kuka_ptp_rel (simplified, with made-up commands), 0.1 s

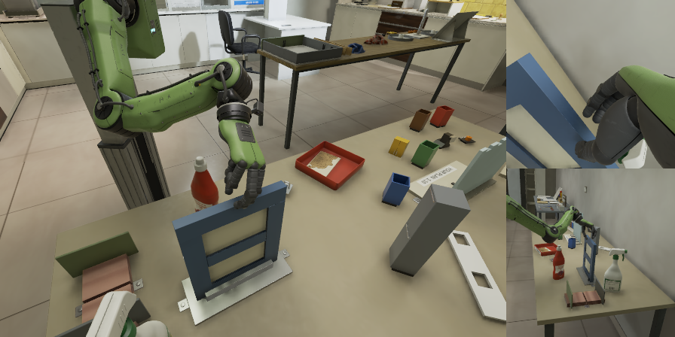R joints 24 49 89 -97 31, 476 -595 1186, -28 -34 -90, 59 -80 12, 33, tips 15 23 124, 23 71 126, 6 71 125, -10 42 58. Torso joints 905. Base. Camera 527 -920 1517, -4 78 -63, 100 7 1

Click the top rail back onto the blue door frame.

PTP_REL {A1 -2.96, A2 1.61, A3 5.84, A4 -1.95, A5 3.36}
GRIP(44.1)
SET_thumb({thumb_x -0.1, thumb_y 1.5, thumb_z -0.1})
SET_ring({ring_x 0.0, ring_y 0.2, ring_z 1.8})
